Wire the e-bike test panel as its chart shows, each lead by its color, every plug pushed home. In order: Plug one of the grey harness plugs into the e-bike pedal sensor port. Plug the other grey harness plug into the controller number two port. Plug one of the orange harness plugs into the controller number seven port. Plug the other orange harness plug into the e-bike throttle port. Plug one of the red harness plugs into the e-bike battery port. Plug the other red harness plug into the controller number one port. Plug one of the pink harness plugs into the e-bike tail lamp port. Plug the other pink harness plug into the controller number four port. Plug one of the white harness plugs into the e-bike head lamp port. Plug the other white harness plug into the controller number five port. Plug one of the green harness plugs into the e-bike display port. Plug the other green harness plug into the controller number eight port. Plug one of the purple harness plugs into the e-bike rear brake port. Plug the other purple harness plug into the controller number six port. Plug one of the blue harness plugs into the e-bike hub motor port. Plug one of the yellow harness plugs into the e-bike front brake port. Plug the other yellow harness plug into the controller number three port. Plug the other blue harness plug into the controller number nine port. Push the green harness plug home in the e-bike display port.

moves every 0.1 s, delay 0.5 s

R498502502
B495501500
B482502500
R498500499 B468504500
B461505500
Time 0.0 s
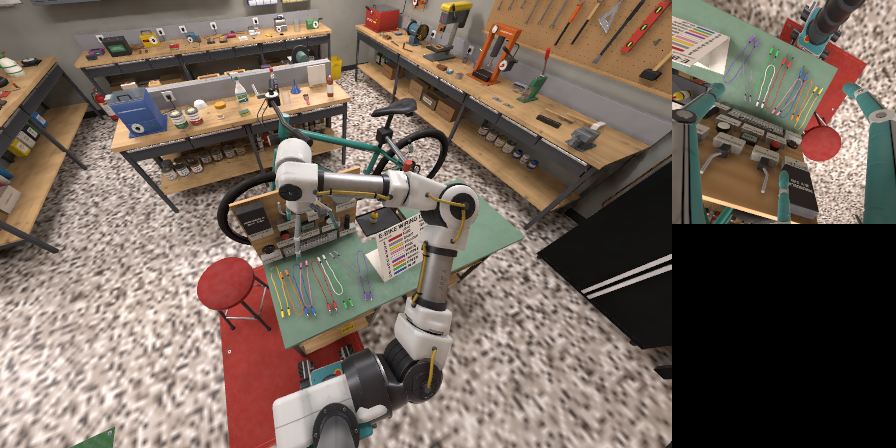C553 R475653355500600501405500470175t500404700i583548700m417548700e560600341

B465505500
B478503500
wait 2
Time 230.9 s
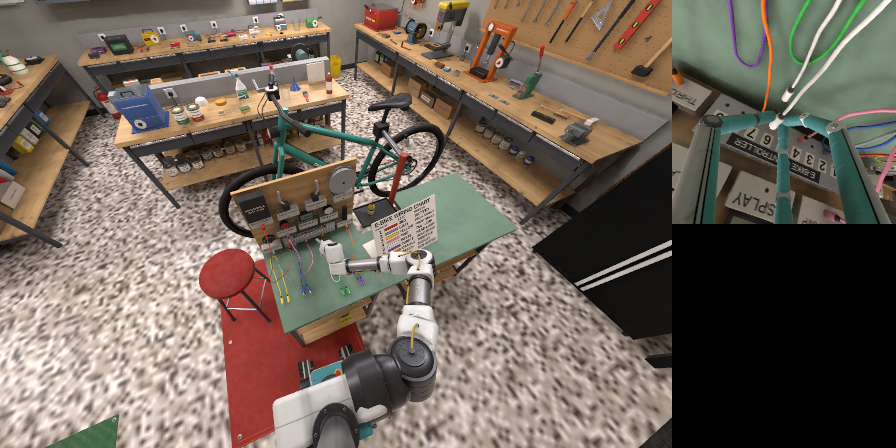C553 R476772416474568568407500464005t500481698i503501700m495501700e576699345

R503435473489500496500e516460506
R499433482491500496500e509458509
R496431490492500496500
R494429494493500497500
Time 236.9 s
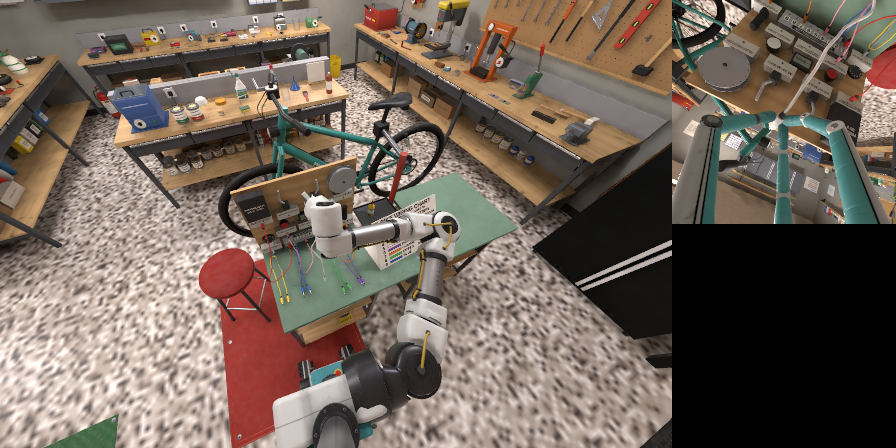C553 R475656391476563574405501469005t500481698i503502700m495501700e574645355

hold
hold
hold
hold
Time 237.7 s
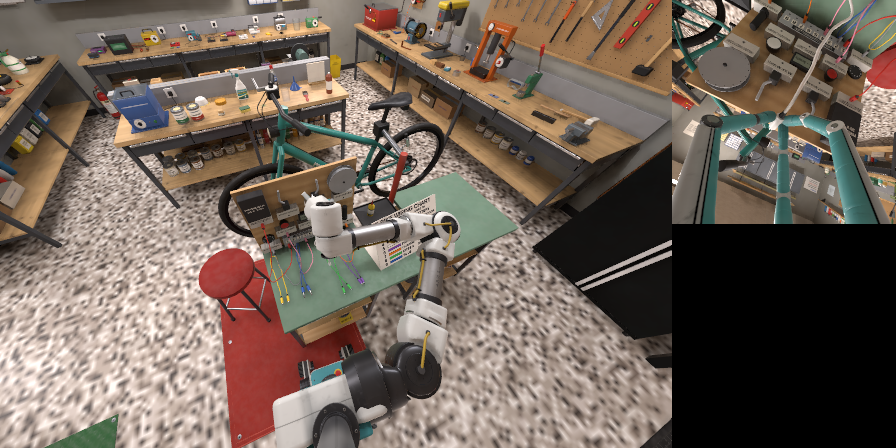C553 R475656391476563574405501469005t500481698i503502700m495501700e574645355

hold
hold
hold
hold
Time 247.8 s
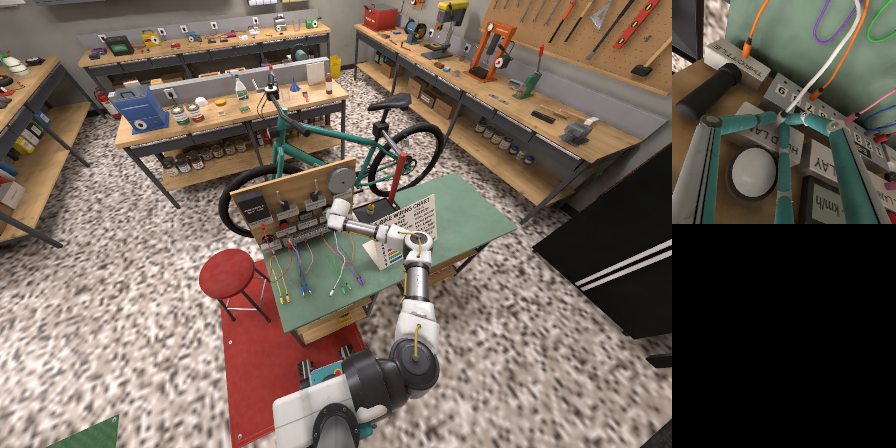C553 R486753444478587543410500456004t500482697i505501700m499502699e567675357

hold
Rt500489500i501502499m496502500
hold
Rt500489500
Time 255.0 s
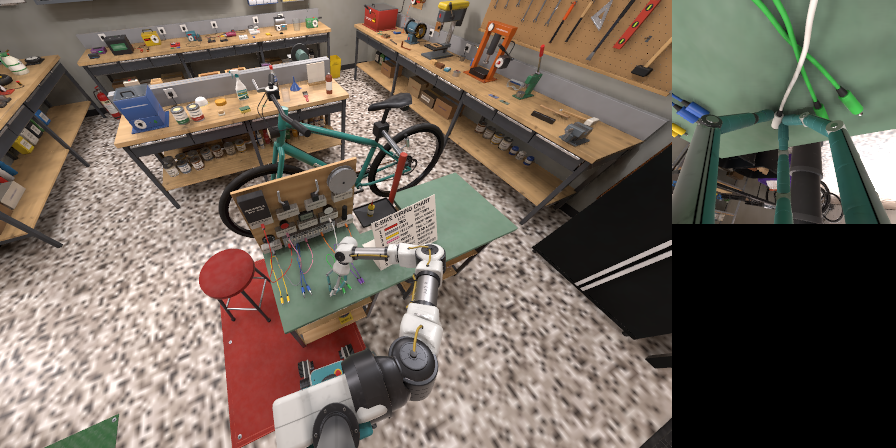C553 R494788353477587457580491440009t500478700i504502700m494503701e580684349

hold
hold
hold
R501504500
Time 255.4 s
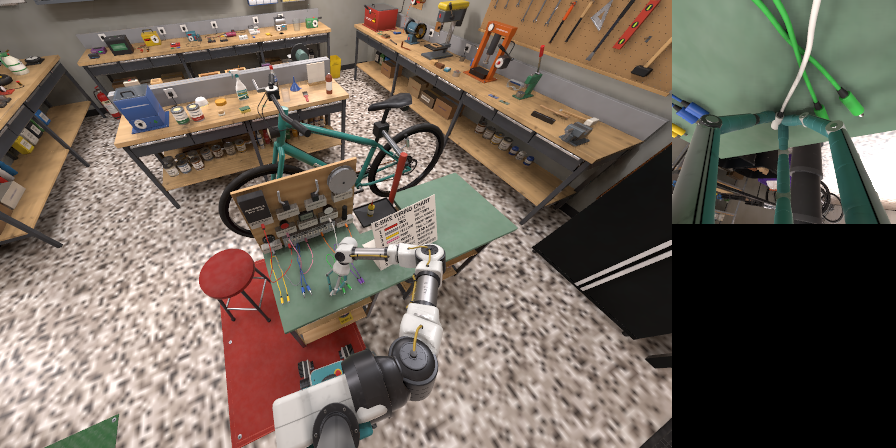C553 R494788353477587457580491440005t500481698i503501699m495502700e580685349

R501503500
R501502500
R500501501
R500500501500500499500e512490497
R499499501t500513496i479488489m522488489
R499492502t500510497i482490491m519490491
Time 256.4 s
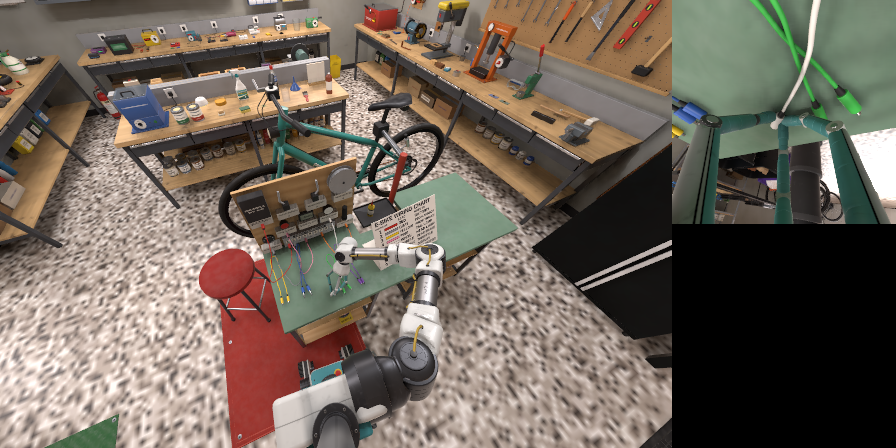C553 R495788352478587457579490440005t500481698i503501699m495501700e580683349

R487469513506536485500
R483468516508547483500e517474496
R481469518509552484500t500512497i481490491m520490490e514477497
R481472520510555488500t500514496i478488489m523488489e513482496
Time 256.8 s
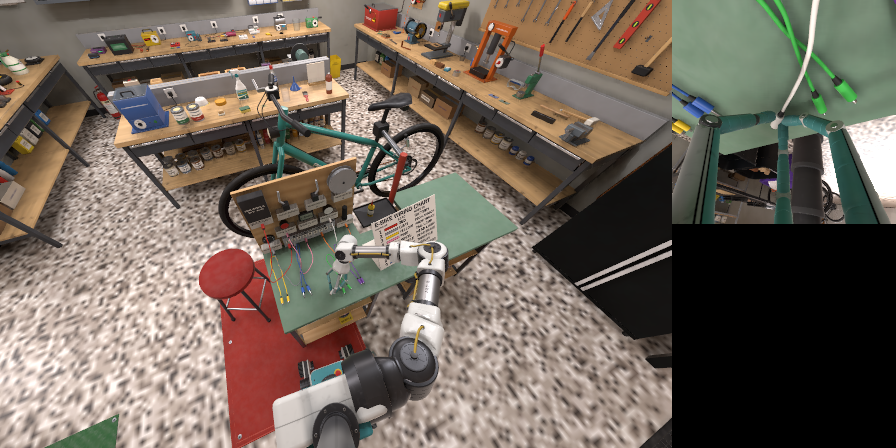C553 R494781353478589459576489436005t500481698i503501699m495501700e582680349

R483477521510557491500t500516495i476487487m525487487
R486484523511557495500t500511497i482490491m519490491
R489492525511558499500
R493501527511557503500
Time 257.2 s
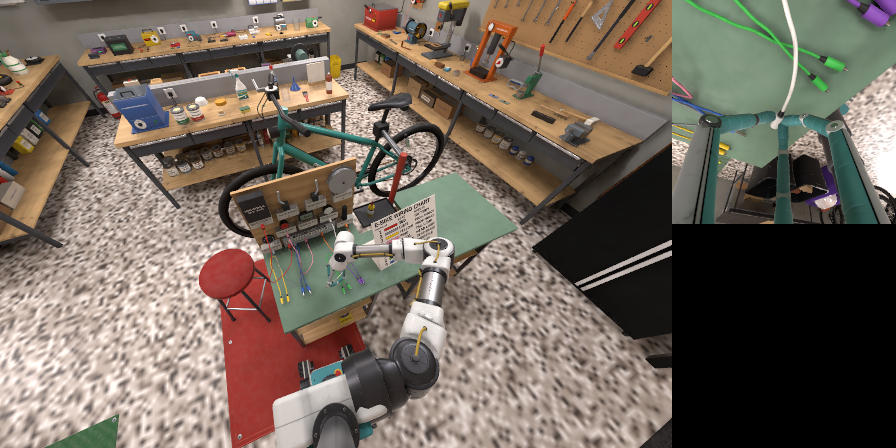C553 R489770359479595478535486407005t500481698i503501699m495501700e584673350

R496509529511557506500
R499517530512557510500
R501524531512556513500e509535485
R502529532512553516500t500513497i479489490m521489490e508538483
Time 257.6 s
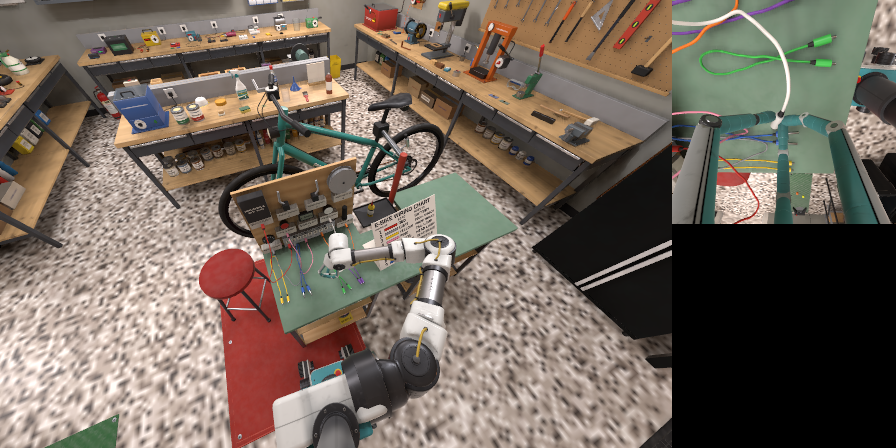C553 R484763369481598507461499408005t500481698i503501699m495501700e583672350

R502533532512548516500t500515495i477488488m524488488e504538484
R502538527509538511500t500517495i475486487m526487487
R502541521505526506500
R500536514502515502500
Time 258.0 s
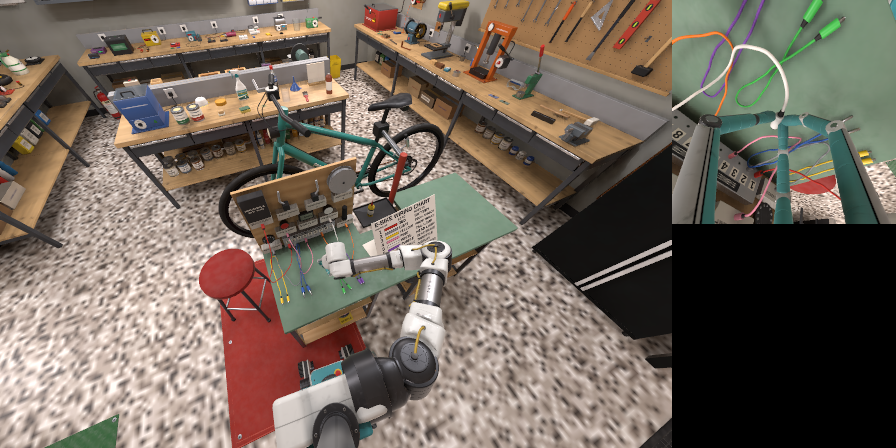C553 R485768381483593532413501451005t500481698i503501699m495501700e583682348

R500528508501508501500t500513496i478488489m522488489
R500520504t500510497i482490491m519490491
R499515502
hold
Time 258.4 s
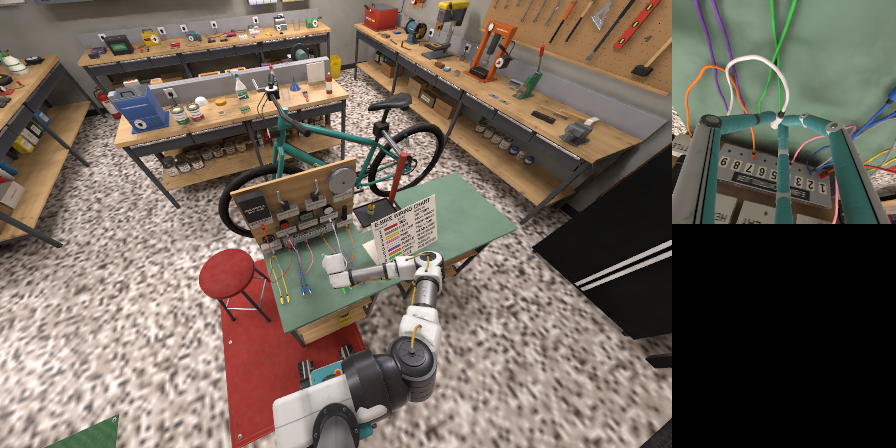C553 R486778390488588546401492489004t500481698i503501699m495501700e579695345

R499506501
R499503501
hold
hold
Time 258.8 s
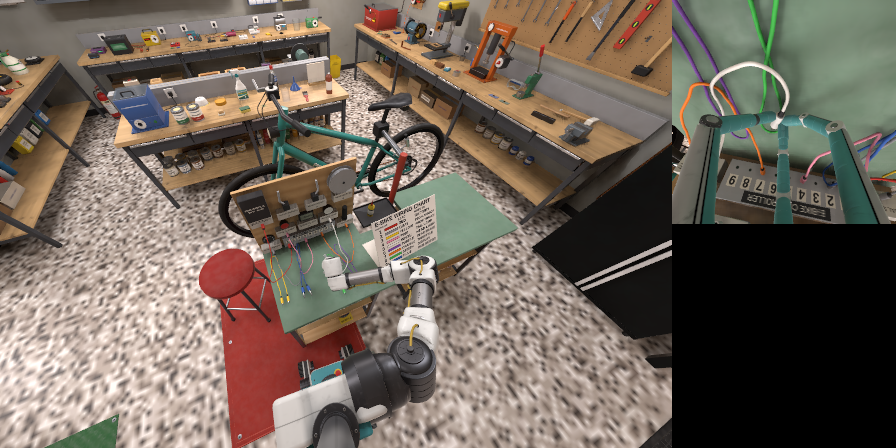C553 R486785392490587548400491496005t500481698i503501699m495501700e577699344

R498503501t500509498i484492493m517492493
Rt500506499i487494495m513494494
R498504501t500504500i490495496m511495496
R498505501t500503500i491496497m509496497
R499506501t500503499i493497497m508497497
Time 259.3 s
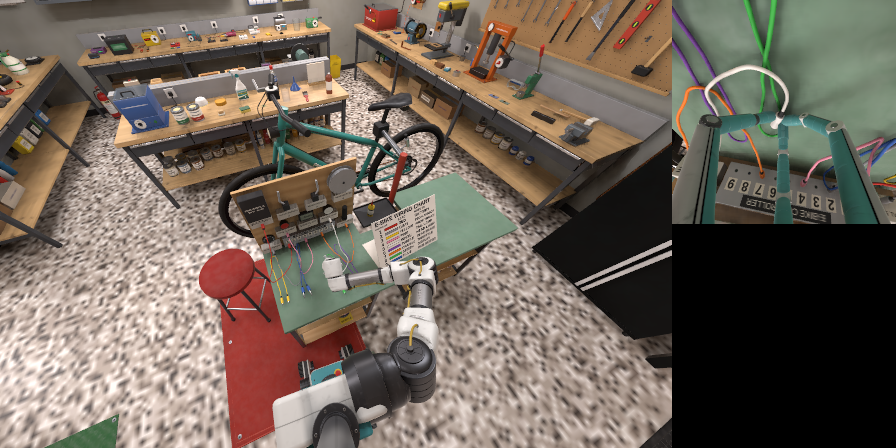C553 R486786392490587548400491496005t500481698i503501699m495501700e577700344

R499506501t500503499m507497497
hold
R499505501
Rt500502500i494497498m508497497
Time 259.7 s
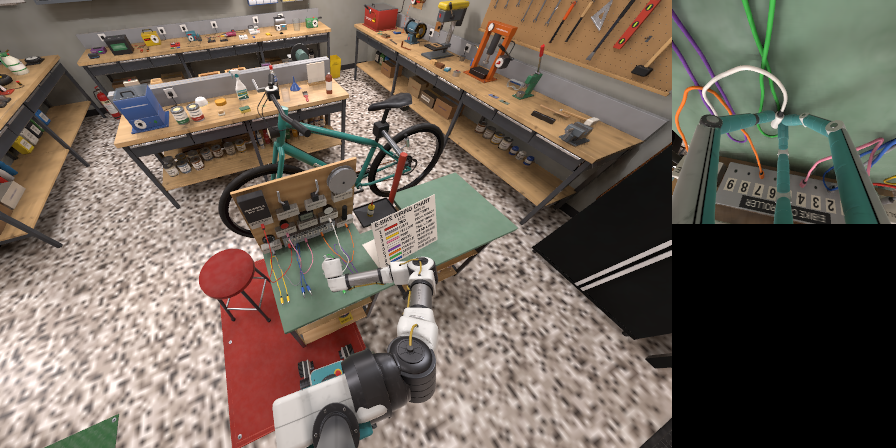C553 R486787392490587548400491496007t500479699i503501700m495501700e577700344

Ri495497498m507498497
hold
Ri495498498
Rt500502499m507498498
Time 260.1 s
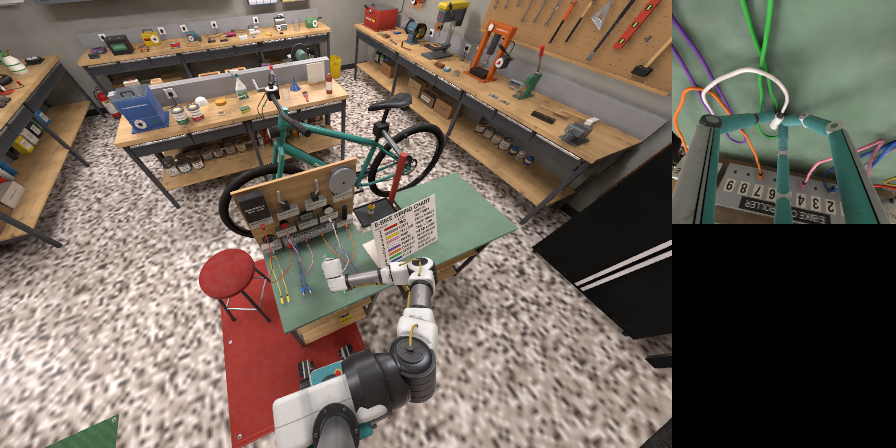C553 R486788392490587548400491496007t500479699i503501699m494502700e577700344

hold
hold
hold
Ri495498498
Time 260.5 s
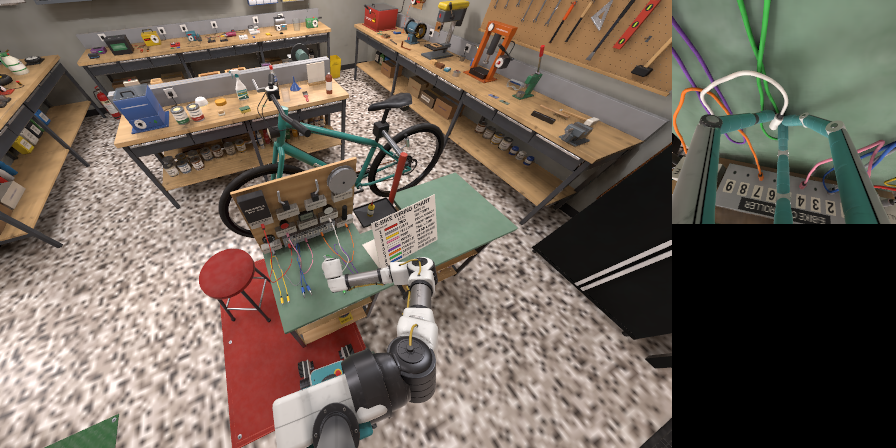C553 R486788392490587548400491496008t500479699i503501700m494502700e577700344

Rt500501500
hold
Rm506497498
hold
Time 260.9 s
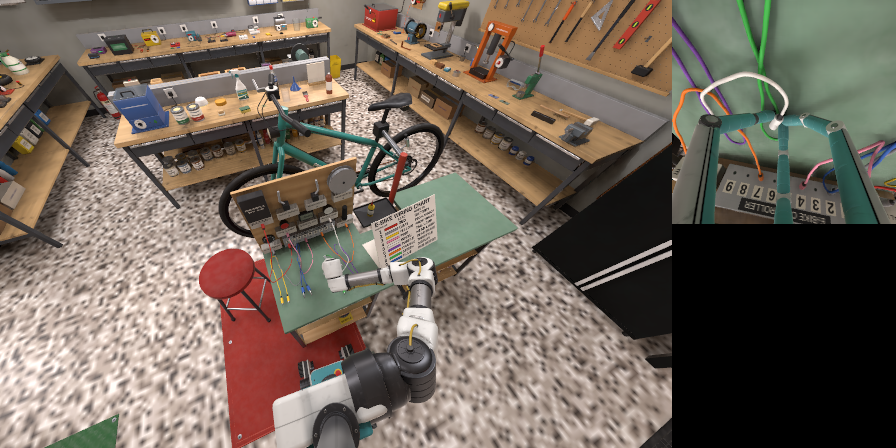C553 R486788392490587548400491496008t500479699i503501700m494502700e577700344

hold
hold
hold
hold
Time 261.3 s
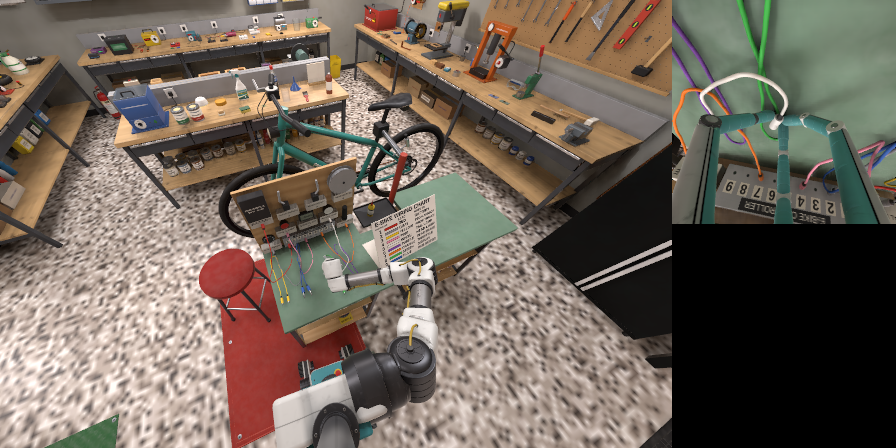C553 R486788392490587548400491496008t500479699i503501700m494502700e577700344

hold
R499498502
R498494503t500505499i491495496m511495496
R494489508501499499500t500510497i485492493m517492492
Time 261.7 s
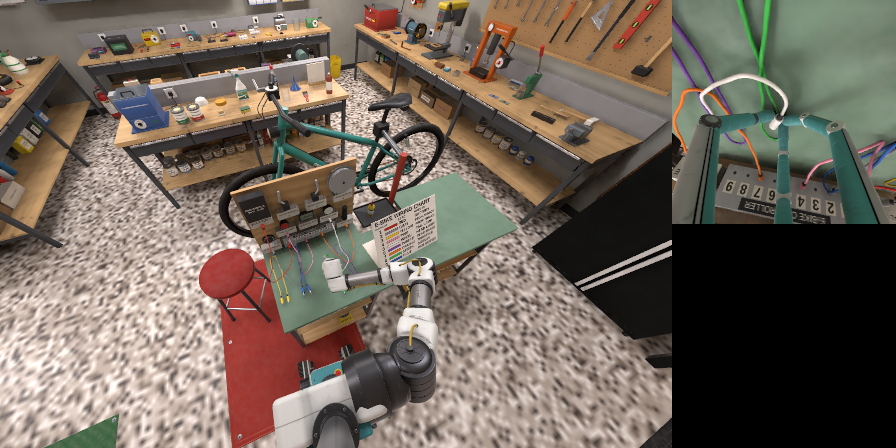C553 R486788392490587548400491496008t500479699i503501700m494502700e577700344

R489486515501497499500t500513496i481490491m520490491
R481482525502494499500e498486508
R475480533503492499500e493483511
R472484537504488498500
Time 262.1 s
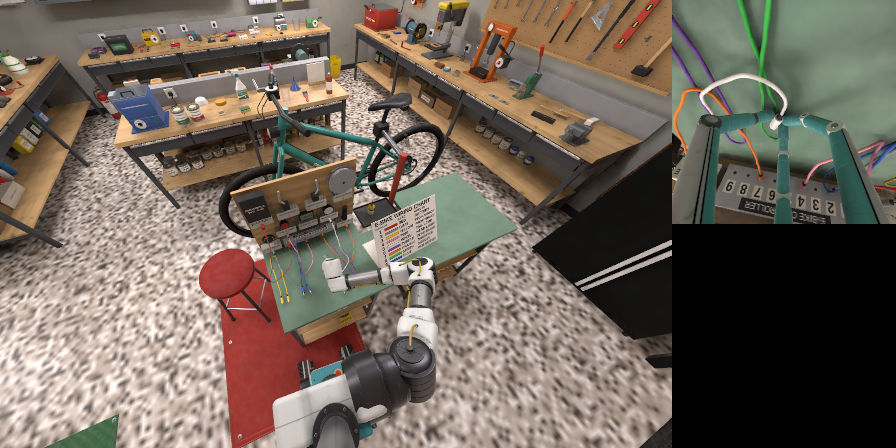C553 R486787392490587548400491496007t500479699i503501700m495502700e577700344

R471491536505486497500
R472499535506486497500
R472504534506488498500
R472507534505490498500
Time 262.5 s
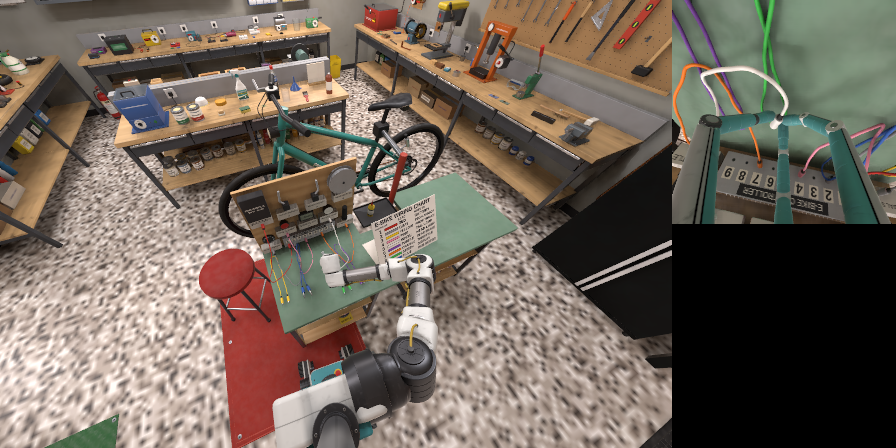C553 R481781399488586549401492490006t500480698i503500699m495501700e573697347

R472507534504491499500
R474507531503493499500t500513496i480490490m520490490
R477507528502494499500t500512497i481491491m519490491
R483507522
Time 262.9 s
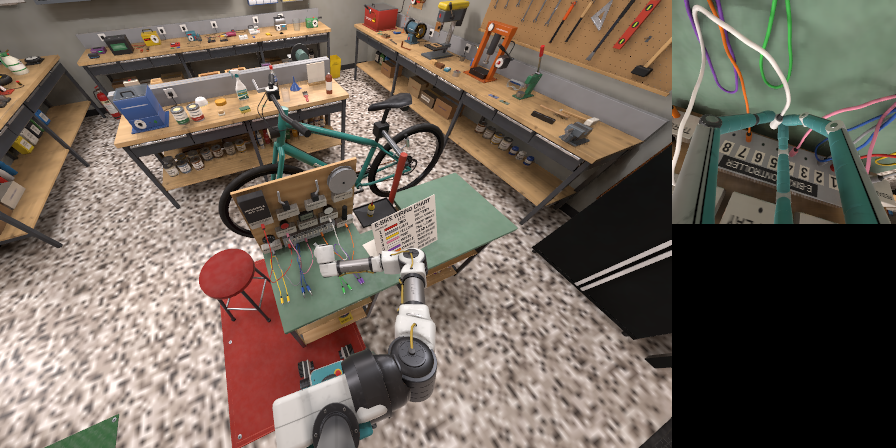C553 R471778411483584552403496475006t500480698i503500699m495501700e565695351

R488506517e498496502
Re505496501
R496503505501500500500
hold
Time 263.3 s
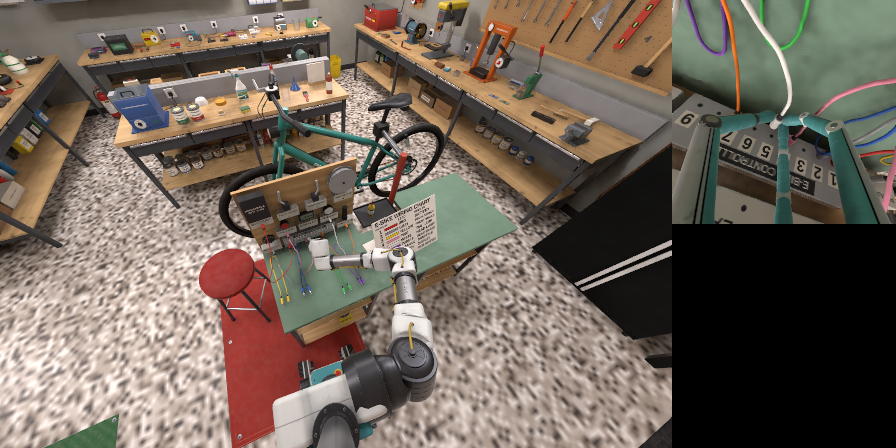C553 R463780421479582554406499466005t500480698i503501699m495501700e556696353

hold
R499503502
hold
R499503503501500500500t500515495i478488489m522488489
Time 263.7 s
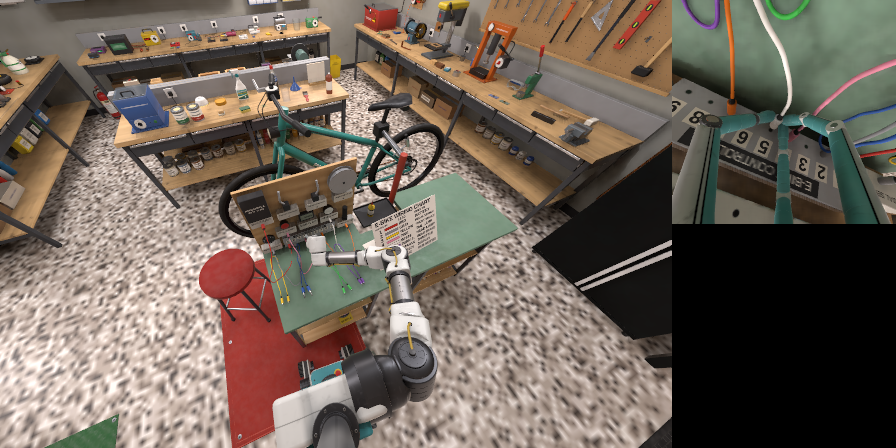C553 R460781425479582554406499465005t500480699i503501699m495501700e552695353

R498504504504499501500i477488488m523488488
R497504505505499501500t500516495
R496504506
R496502507
R495502508
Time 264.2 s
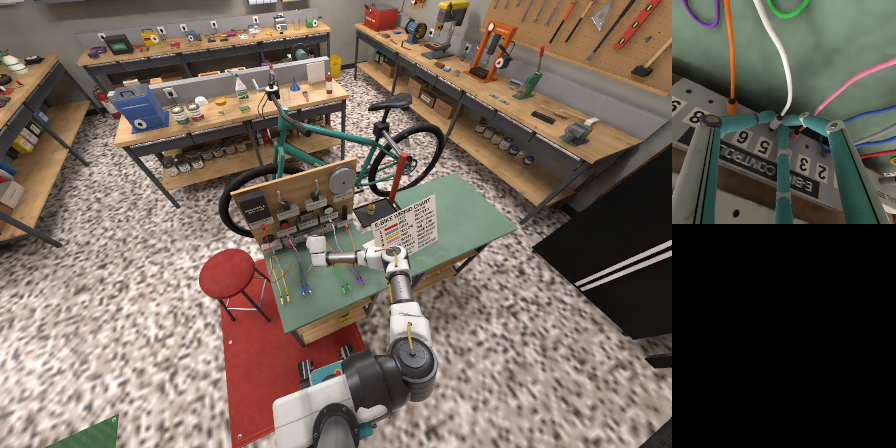C553 R460781426479581555406499465005t500481698i503500699m495501700e552696353

R496502509t500518494i474486486m526486486
R496502510t500520493i471485484m529484484
R496501510t500523492i468483482m531483482
hold
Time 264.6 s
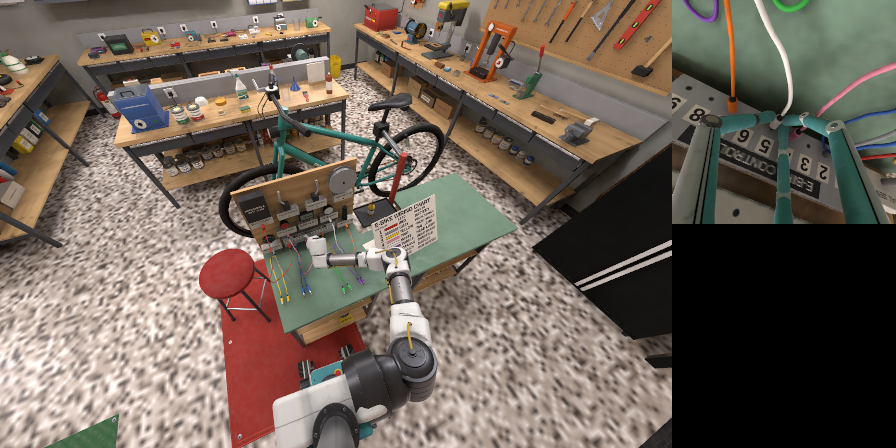C553 R459781427477578558407500464005t500481698i503501699m496502700e552697353

R496501507
R496501505m530483483
R497501504
hold
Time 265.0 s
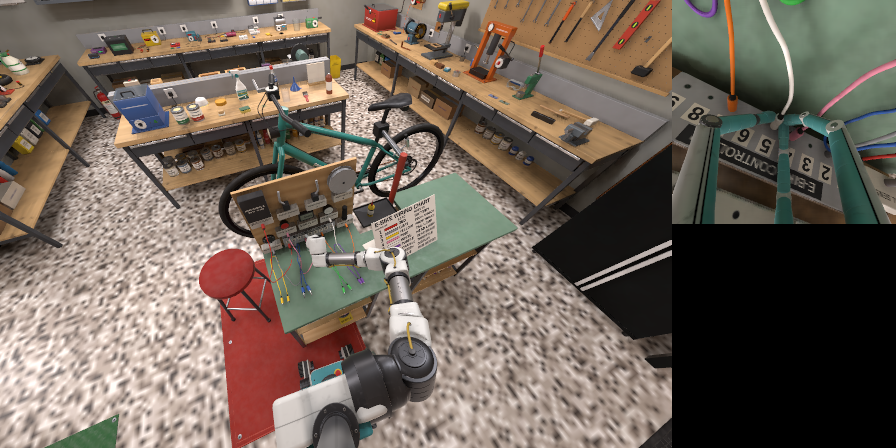C553 R459781429478579558407500464004t500481698i504500699m497502699e551697353

hold
hold
R496500504
R496499504
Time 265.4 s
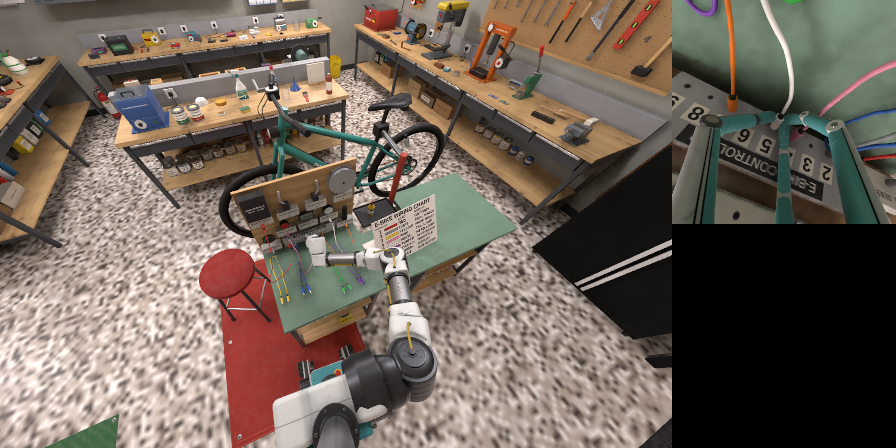C553 R459781429478579558407500464004t500481698i504500699m497502699e551697353

hold
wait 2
R496500504t500525491i464482479m533481480
R495500504t500527490i462480477m535480478
R494499506m536480478
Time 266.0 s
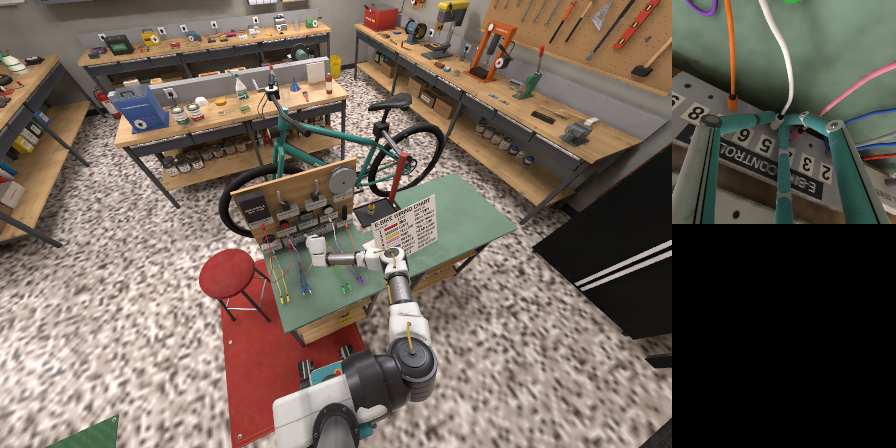C553 R459781429478579558407500464004t500481698i504500699m497501699e551697353

R494499508
R493499511
R493500512
R492500514
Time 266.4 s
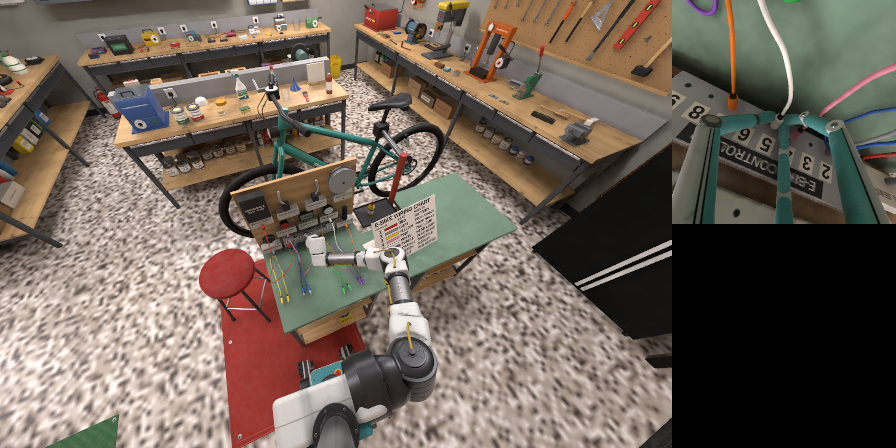C553 R459781428478579558407500464004t500481698i504500699m497501699e551697353

R493501513
Rt500527490
hold
Ri459481476
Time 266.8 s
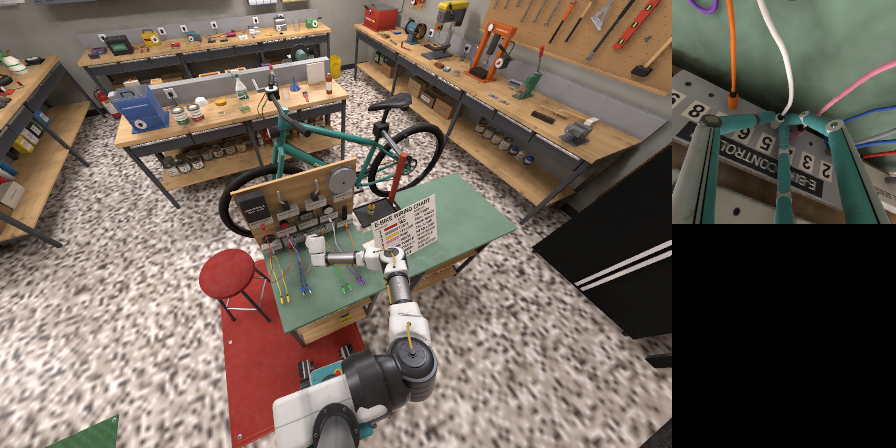C553 R458781429478579558407500464004t500481698i504500699m498501699e549697354

hold
R495500506
R496500504
R496501503
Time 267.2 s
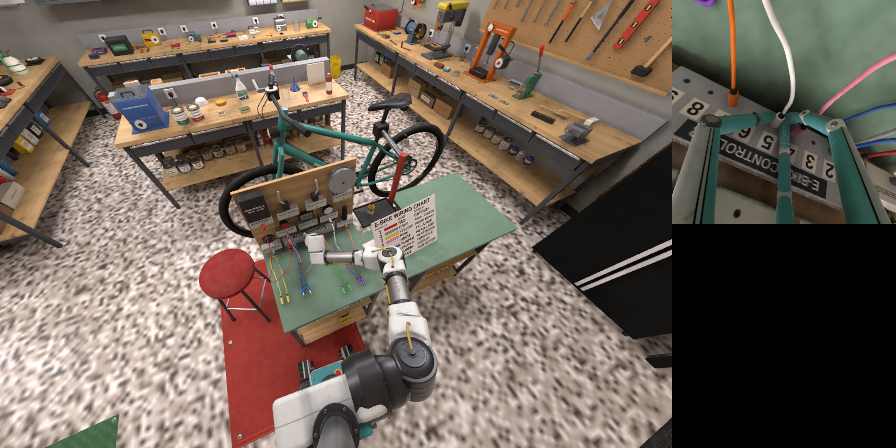C553 R457781431478579557406500465004t500481698i506499700m500501698e548697354

hold
hold
Rt500495500i490498496m501498499
Rt500489500i499504500m494502502
Rt500490499m495502501
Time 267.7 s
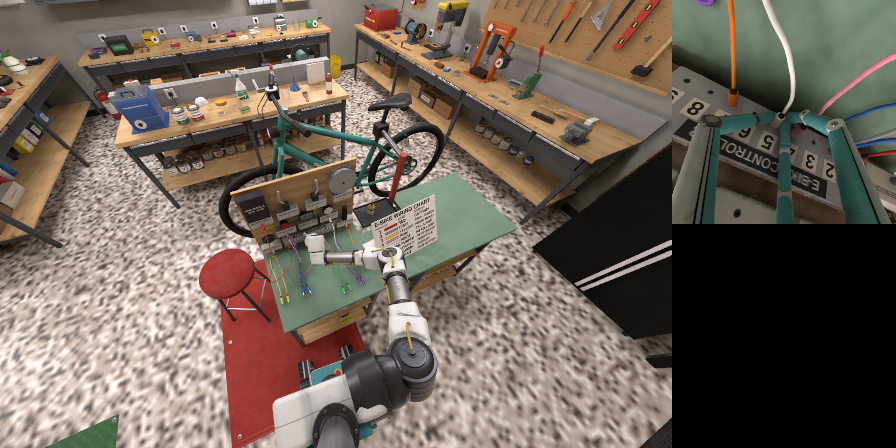C553 R458781430478579558407500465004t500481698i506499700m500501698e548697353

Rt500492500
Rt500500501i499502499m496502500
R498502502t500504501m495503501
Rm493503502
Rm492503503
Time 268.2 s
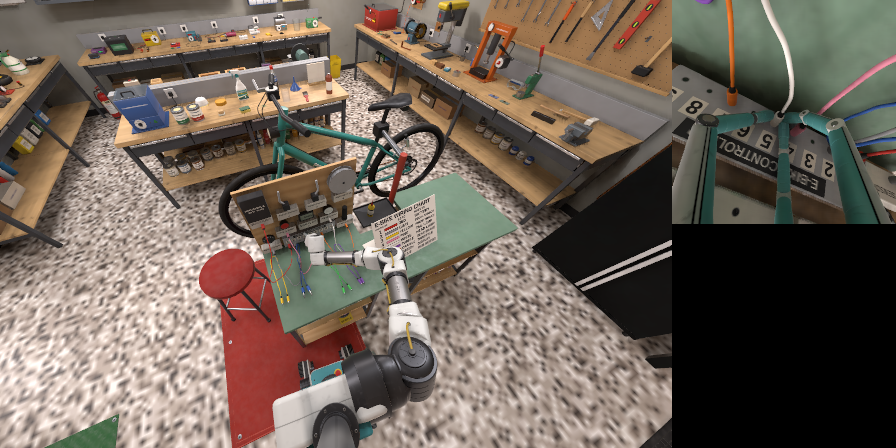C553 R457780431478578558407500464012t500473698i507500700m496502699e549697353

Rt500501500m491503504
Rm490503503
Rm490502503
hold
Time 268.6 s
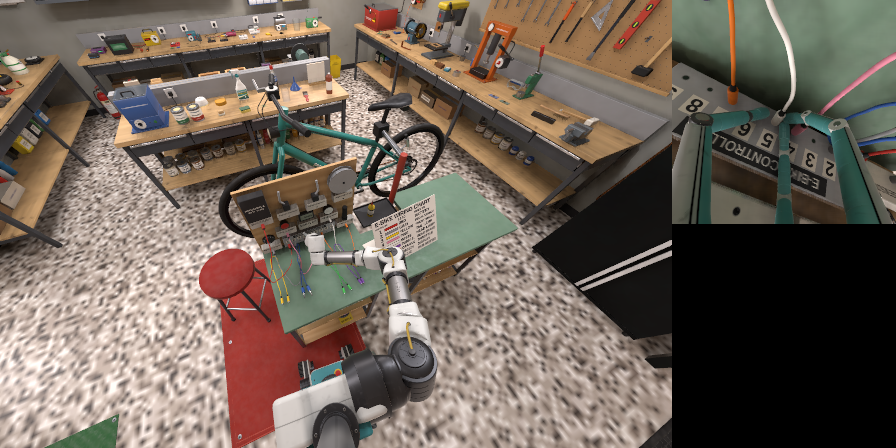C553 R458780431477578558407500464013t500472698i507502700m496503699e549697353

Rm490501502
hold
R498499501m491501501
R498494497
R501487489m492501501e525487502
R506483479m496501501
R513482469496505502500m503500500
R517483462491513507500t500499501m506499499
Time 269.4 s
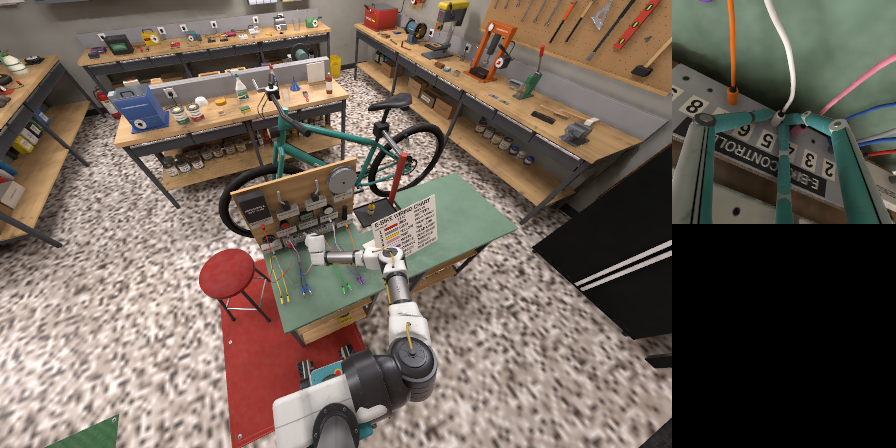C553 R458780430477578558407500464013t500474698i506502699m494503700e549697353

R519483457484525512500t500498501m506499499
R520486454477536515500t500498501
R520487454474544516500e526499493
R519489456472549515500e521500494
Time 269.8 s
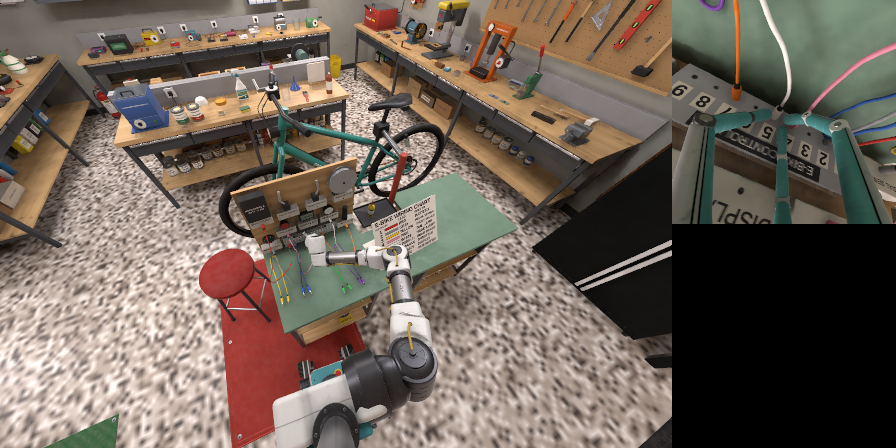C553 R460775424478579558406499465017t500474698i506503699m488504701e556694353

R518491459473552513500e516502494
R518493462474554511500e512504494
R519495465476555507500e510505494
R521497467477556504500e510506494
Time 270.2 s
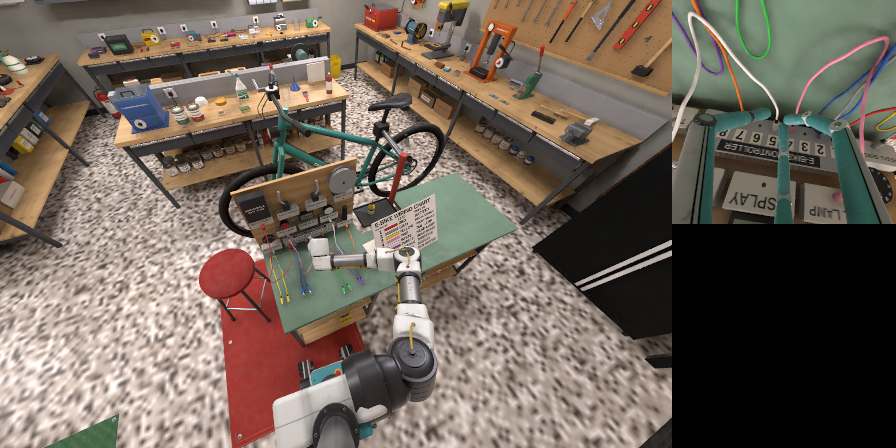C553 R467769408483587546402479503015t500472699i506503699m494503700e564694351

R522501468478557501500e509507494
R524503470480557498500
R526507472481557495500
R529509474483557491500
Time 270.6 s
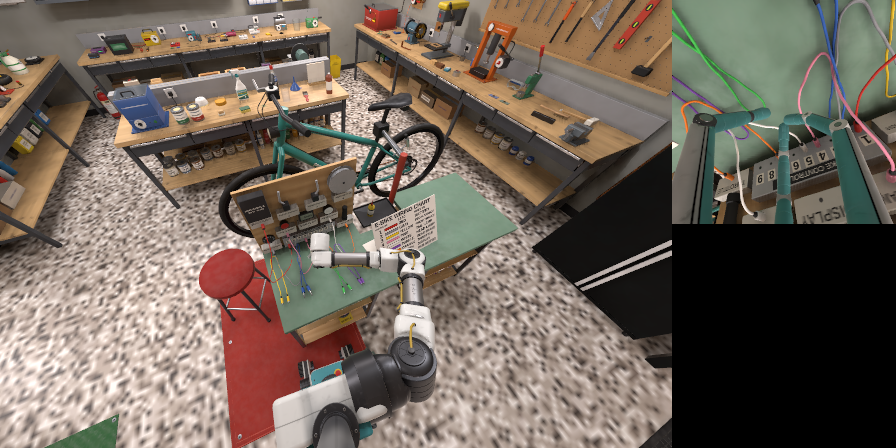C553 R475766393492596526428476565015t500472699i506503699m494503700e566696350

R530512475484557488500e514503493
R530513475486557485500e516494497
R530515476488556482500e518485501
R530517476489555479500e517480504
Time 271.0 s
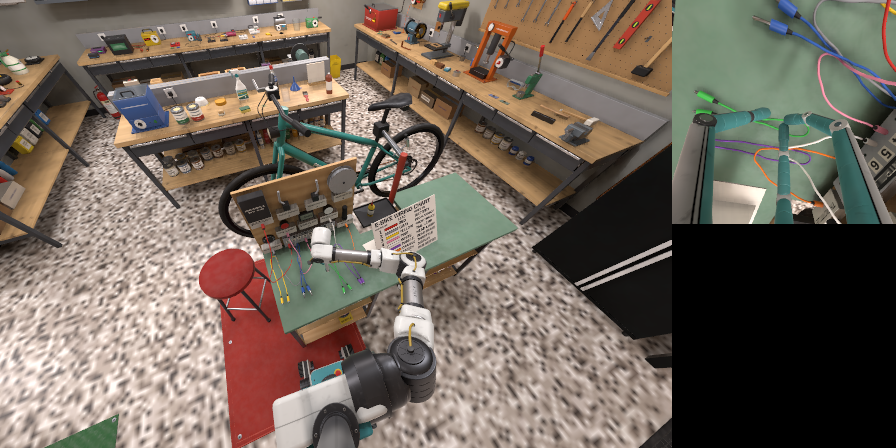C553 R484767380502600504485496599015t500472699i506503699m494503700e566699348

R529518479491552477500e516484502
R525518481492547477500e513491500
R520516484494537480500e512491500
R514513489496527485500e512490500
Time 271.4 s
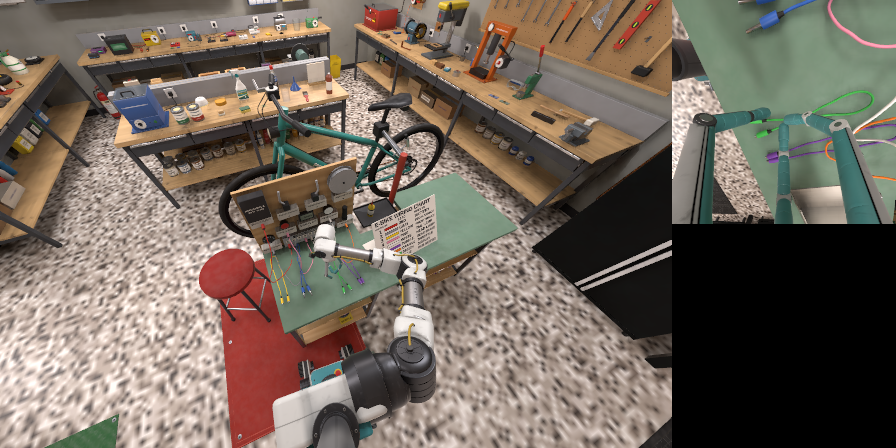C553 R496771370513597481551510586015t500472699i506503699m494503700e568700348

R508508494498516490500
R503505498499508495500
hold
hold
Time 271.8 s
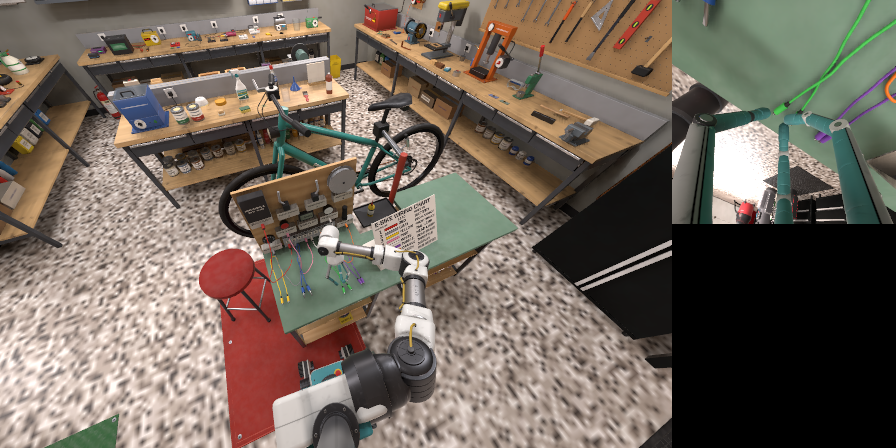C553 R506775361521590462590497544015t500472699i506503699m494503700e568696349

hold
R499508501500501500500
R499514501500502500500
R500520501500503500500
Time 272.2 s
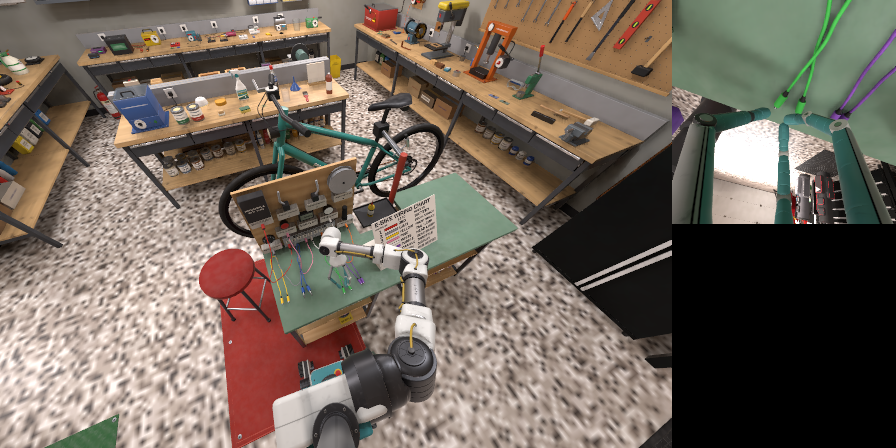C553 R509777359523587457595490531015t500472699i506503699m494503700e568695350

R500523501501503500500
R499522502
R499519502
R499516501
R499514502
